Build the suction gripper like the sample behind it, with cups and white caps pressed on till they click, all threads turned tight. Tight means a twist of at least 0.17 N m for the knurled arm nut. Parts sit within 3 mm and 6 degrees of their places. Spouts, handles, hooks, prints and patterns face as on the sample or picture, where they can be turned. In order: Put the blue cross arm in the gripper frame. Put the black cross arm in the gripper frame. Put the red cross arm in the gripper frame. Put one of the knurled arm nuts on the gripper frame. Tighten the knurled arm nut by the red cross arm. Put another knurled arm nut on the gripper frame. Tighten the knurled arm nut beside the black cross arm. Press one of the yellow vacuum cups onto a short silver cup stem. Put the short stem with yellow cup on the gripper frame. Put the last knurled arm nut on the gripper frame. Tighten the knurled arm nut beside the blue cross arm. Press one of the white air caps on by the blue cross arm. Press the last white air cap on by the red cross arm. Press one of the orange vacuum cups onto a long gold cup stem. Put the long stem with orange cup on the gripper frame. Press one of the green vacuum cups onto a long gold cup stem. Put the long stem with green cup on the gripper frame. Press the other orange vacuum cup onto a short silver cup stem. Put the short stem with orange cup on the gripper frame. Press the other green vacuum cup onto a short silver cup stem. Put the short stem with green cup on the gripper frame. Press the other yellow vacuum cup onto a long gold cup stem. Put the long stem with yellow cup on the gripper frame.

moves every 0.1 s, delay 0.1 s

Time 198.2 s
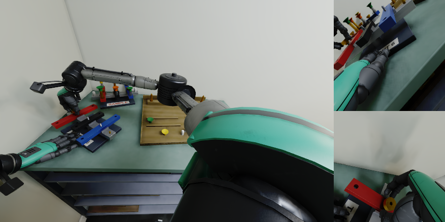C536 R403591352500600500411500545030t514524624i523569625m506570625r490540563l478540558e510546338 L408623310504597524474524407033t556396574i527353593m505342596r482352594l461380589e406569194 E445531

R499501501r500500502l501500501 Li501505506m499508510r501506507
Rr500500502 Li500506506m499508510r500505506
Rl500499501 Li500507507m499509511r500506507
Rl500499501 Li500508508m499511513
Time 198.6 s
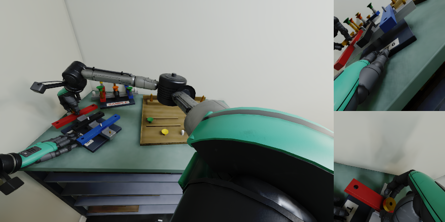C536 R403591352500600500411500545030t514524624i523569625m506570625r490540566l479540559e510546338 L408623310504597524474525407032t556396574i527355594m505343598r482353595l461379588e406569194 E445531

Li500506507m499512513
Li500507508
Li500505506
Li500507507m499512513r500505506
Li500507508m499513513
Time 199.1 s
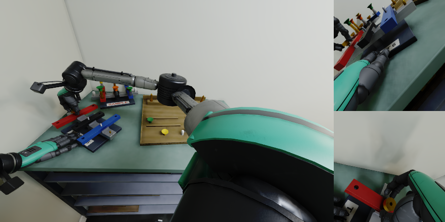C536 R403591352500600500411500545030t514524624i523569625m506570625r490540566l479539560e510546338 L408622311504597525473525407031t556396574i527356596m505344599r482355597l461379588e406569194 E445531

Lr501506506
Li500507508m499514513r501508507
Lm498514513
Lr500505504
